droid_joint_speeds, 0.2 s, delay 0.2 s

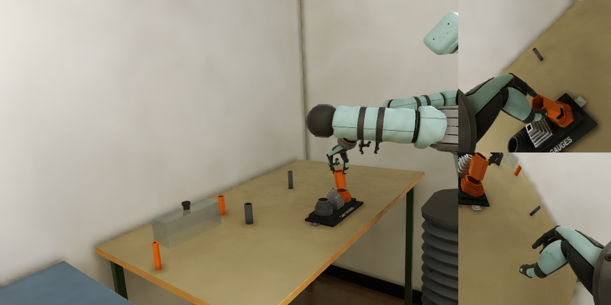R joints 50 91 -38 120 94 -59 38, 498 -293 148, 0 0 -100, 89 45 0, 26, tips 12 13 104, 13 66 106, 6 37 62. L joints 101 43 -84 113 84 -89 127, 498 -3 136, -7 -12 -99, -100 2 7, 17, tips 12 -19 104, 13 -59 105, 5 -38 53. Torso joints 178. Base. Camera -72 1208 507, 66 -72 -20, -75 -66 -8

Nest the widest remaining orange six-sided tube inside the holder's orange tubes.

[0.00, 0.00, 0.00, 0.00, 0.00, 0.00, 0.00, 0.68, 0.000, 0.000, 0.000, 0.000, 0.000, 0.000, 0.000, 0.000, 0.000, -0.03, -0.03, -0.02, 0.00, -0.05, 0.00, 0.03, 0.98, 0.000, 0.000, 0.000, 0.000, 0.000, 0.000, 0.000, 0.000, 0.000, 0.000, 0.000, 0.000, 0.00]
